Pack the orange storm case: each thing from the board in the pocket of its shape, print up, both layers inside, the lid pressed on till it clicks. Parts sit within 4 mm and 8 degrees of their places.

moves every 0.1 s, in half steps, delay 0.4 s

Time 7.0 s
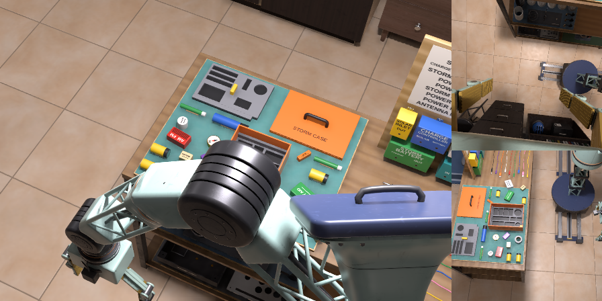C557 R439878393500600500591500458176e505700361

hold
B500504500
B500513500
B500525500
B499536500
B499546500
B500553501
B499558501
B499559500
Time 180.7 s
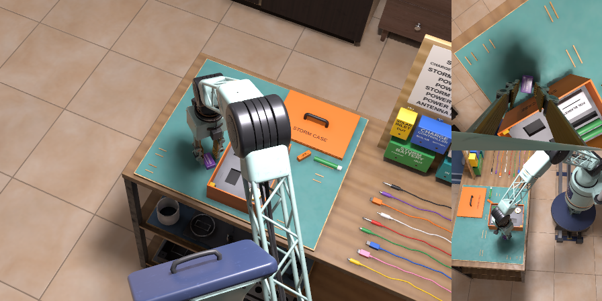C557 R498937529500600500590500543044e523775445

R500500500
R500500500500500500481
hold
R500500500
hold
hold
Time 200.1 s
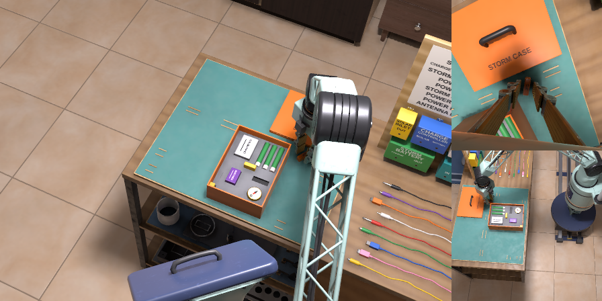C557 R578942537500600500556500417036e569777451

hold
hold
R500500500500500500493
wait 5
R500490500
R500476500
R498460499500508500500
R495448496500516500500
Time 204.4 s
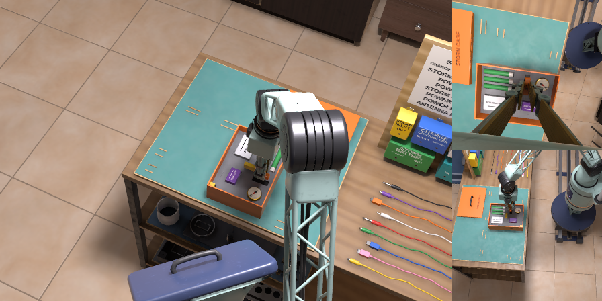C557 R540920505500600500460500408015e548753421

R500520500
R500514500
R500510500
R500506500
hold
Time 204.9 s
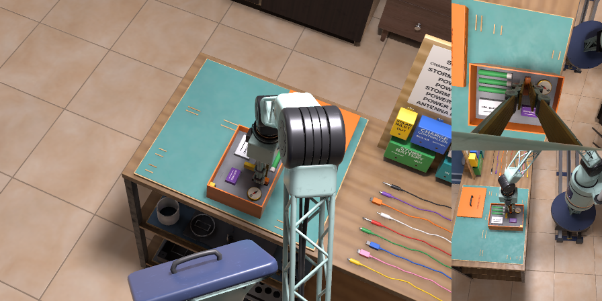C557 R540927505500600500460500408015e547756426

hold
hold
R500500500500500500510
R500500500500500500505
hold
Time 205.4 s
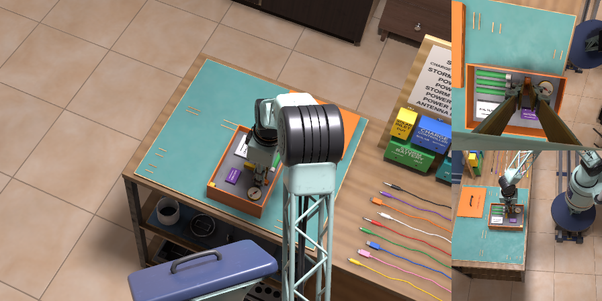C557 R540930505500600500460500408015e547757427

hold
R500494500
R500484500
R502470501
R503460503500498500500
R508462509500492500500
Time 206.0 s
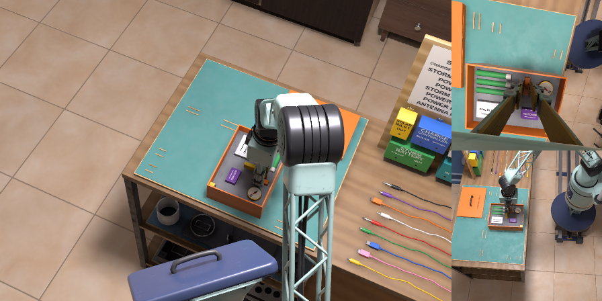C557 R540930505500600500460500408020e547757427

R516474524500482500500
R524486530497474500500
R523494529498468499500
R519496527500464500500
R518496525500464500500
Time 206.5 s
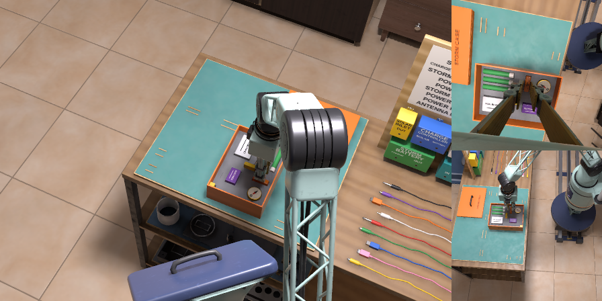C557 R540922506500600501463501407020e548754422

R521498525501464498500
R519500524503464500500
R519500524501464498503
R518500525501464498500
R518498525500464500505
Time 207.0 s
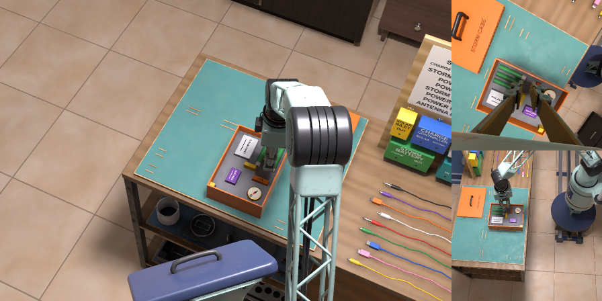C557 R546919513499600499493499400020e551756426

R519500524500464500500
R518502525503464500500
R519502524503464500500
R521500525501464498500
R518500525501464498500
